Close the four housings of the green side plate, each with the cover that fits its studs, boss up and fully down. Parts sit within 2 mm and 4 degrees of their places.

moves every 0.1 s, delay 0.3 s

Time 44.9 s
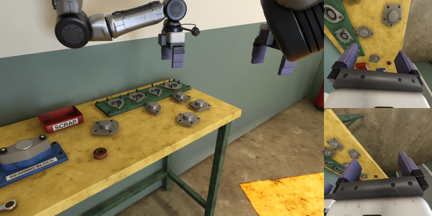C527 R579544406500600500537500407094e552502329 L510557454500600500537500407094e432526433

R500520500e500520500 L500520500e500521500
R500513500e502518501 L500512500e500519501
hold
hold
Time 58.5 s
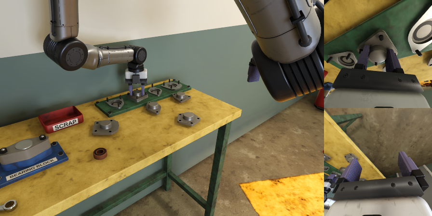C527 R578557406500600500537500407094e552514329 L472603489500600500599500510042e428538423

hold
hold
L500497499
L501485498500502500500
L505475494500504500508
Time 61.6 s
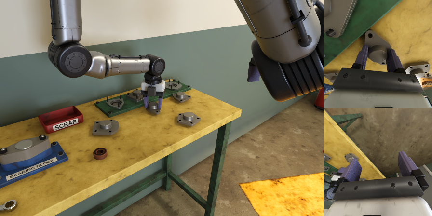C527 R578557406500600500537500407094e552514329 L492607467500600500599500489043e434540413

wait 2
L500488501
L500476504
L500468516
L500467529500501500500
L501475541
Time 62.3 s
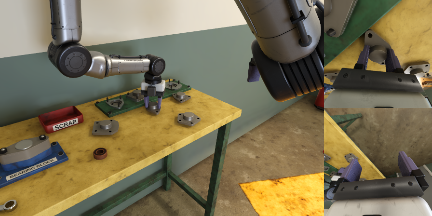C527 R578557406500600500537500407094e552514329 L492605467500600500599500489043e434540413

L501488547500501500500
L500496550500502500500
L500498550
L500501548501501500500
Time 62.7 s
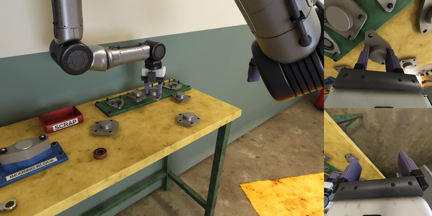C527 R578557406500600500537500407094e552514329 L492594480500600500599500488043e435539424

L501504544501501500500
L500508531
L500510519
L499508507
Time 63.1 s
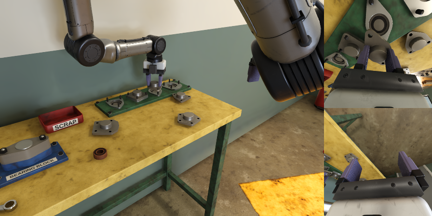C527 R578557406500600500537500407094e552514329 L492594498500600500599500486043e439537436

L500502502
hold
hold
L500499500
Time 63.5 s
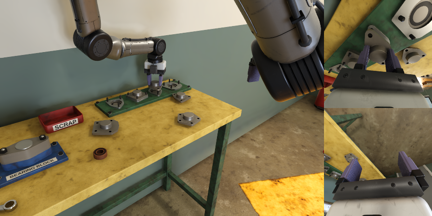C527 R578557406500600500537500407094e552514329 L492598507500600500599500486043e443535443

L500501500
L500503500
L500504500
L501504501
L500504501
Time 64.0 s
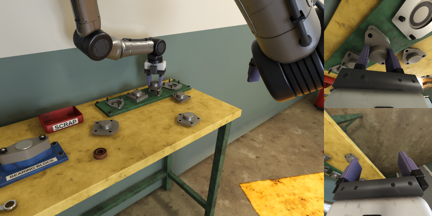C527 R578557406500600500537500407094e552514329 L492599507500600500599500486043e443535443

L500504500
L500504500
L500504500
L500504501
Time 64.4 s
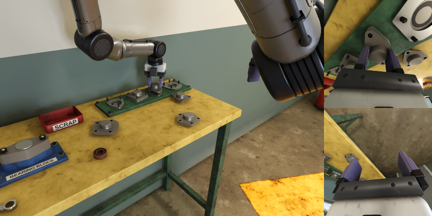C527 R578557406500600500537500407094e552514329 L492601507500600500599500486043e444535444

L500504501
L500502501
L500501500
hold
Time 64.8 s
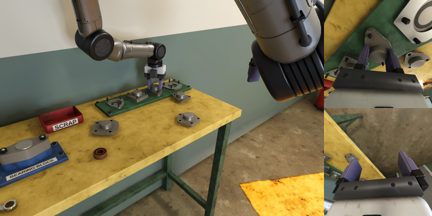C527 R578557406500600500537500407094e552514329 L492604507500600500599500486043e445535444

hold
L500499500
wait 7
L500500500500500500510
hold
hold
hold
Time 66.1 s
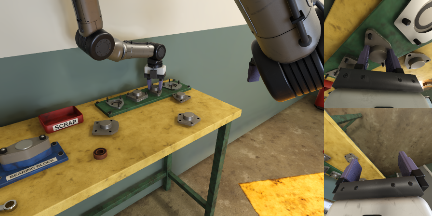C527 R578557406500600500537500407094e552514329 L492604507500600500599500486042e445535444

L500498500
L502487499500504500500
L506475498500508500506
L522476492500515500500
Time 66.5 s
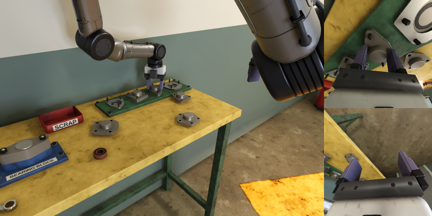C527 R578557406500600500537500407094e552514329 L492604507500600500599500486052e445535444

L541486484499522500500
L554497479499526500500
L555503479500525500500
L547504481500522500500
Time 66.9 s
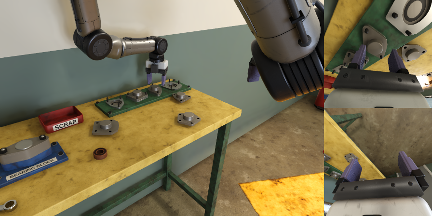C527 R578557407500600500537500407094e552514329 L498595505500600501595500470058e446535445

L538503485500518500500
L522502492500511500500
L508501497
hold
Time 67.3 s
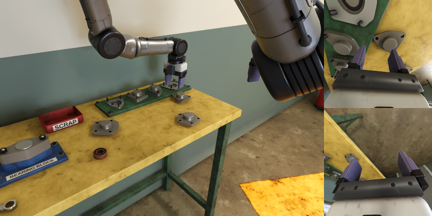C527 R579557406500600500537500407094e552514329 L519596497500600500579500439058e458534447

hold
L500512500
L500524500
L500527499
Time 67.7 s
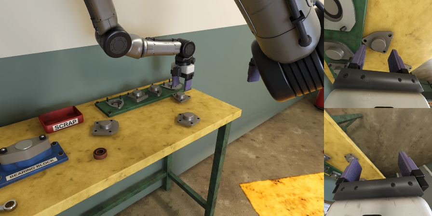C527 R578557406500600500537500407094e552514329 L523597495500600500575500434058e459533447

L500522499
L500512500
L500504500
hold
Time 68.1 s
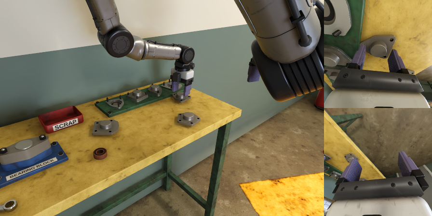C527 R578557406500600500537500407094e552514329 L523605495500600500575500434058e463533447

L500500500500500500472
hold
hold
hold
hold
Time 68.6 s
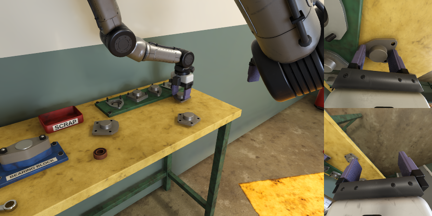C527 R578557406500600500537500407094e552514329 L523607495500600500576500434058e464533447

hold
hold
hold
L498488500500498500500
